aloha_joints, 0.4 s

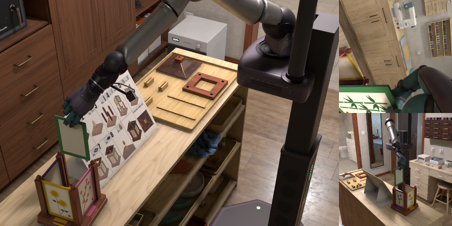R joints -43 62 21 63 -25 5 -44, 509 627 1212, 58 17 -80, -17 98 9, 0, tips 15 38 124, 23 52 125, 6 53 125, -10 43 56, -22 42 51. Torso joints 978. Base. Camera -349 1528 2148, 39 -70 -60, -87 -49 0
[-0.742, 1.079, 0.362, 1.091, -0.432, 0.085, -0.759, 0.00, 0.015, 0.038, 0.124, 0.023, 0.052, 0.125, 0.006, 0.053, 0.125, -0.010, 0.043, 0.056, -0.022, 0.042, 0.051, 0.978, 0.000, 0.000, 0.000]

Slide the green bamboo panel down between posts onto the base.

[-0.743, 1.093, 0.357, 1.091, -0.434, 0.071, -0.759, 0.00, 0.018, 0.054, 0.118, 0.021, 0.043, 0.121, 0.006, 0.046, 0.121, -0.011, 0.043, 0.055, -0.022, 0.042, 0.051, 0.978, 0.000, 0.000, 0.000]
